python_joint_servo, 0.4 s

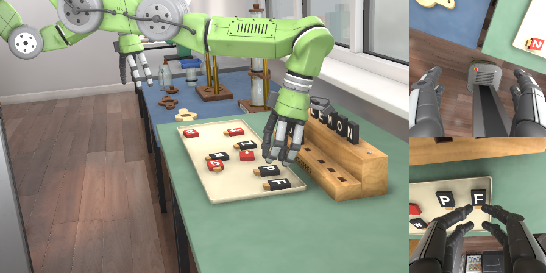R joints 34 35 34 16 39 -127 115, 477 -496 75, -29 8 -95, -26 -97 -1, 14, tips 18 -15 147, 18 15 146, -18 15 146, -18 -15 146. L joints -4 -56 78 92 126 143 -136, 346 168 147, 6 -5 -100, 10 -99 5, 126, tips 18 74 147, 18 -74 147, -18 -74 147, -18 74 147. Torso joints 757. Base. Camera -14 -1406 460, 33 89 -31, 93 -36 -8
right.servo_j([0.598, 0.613, 0.592, 0.275, 0.689, -2.217, 2.014])
right.gripper.move(0.014)
right.move_thumb(0.018, -0.015, 0.147)
right.move_index(0.018, 0.015, 0.146)
right.move_middle(-0.018, 0.015, 0.146)
right.move_ring(-0.018, -0.015, 0.146)
left.servo_j([-0.065, -0.978, 1.358, 1.610, 2.207, 2.497, -2.372])
left.gripper.move(0.126)
left.move_thumb(0.018, 0.074, 0.147)
left.move_index(0.018, -0.074, 0.147)
left.move_middle(-0.018, -0.074, 0.147)
left.move_ring(-0.018, 0.074, 0.147)
torso.move(0.757)
base.move(0.000, 0.000, 0.000)

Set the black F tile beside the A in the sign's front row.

right.servo_j([0.602, 0.643, 0.493, 0.292, 0.638, -2.134, 1.964])
right.gripper.move(0.015)
right.move_thumb(0.018, -0.016, 0.146)
right.move_middle(-0.018, 0.016, 0.146)
right.move_ring(-0.018, -0.016, 0.146)
left.servo_j([-0.065, -0.977, 1.358, 1.609, 2.207, 2.497, -2.371])
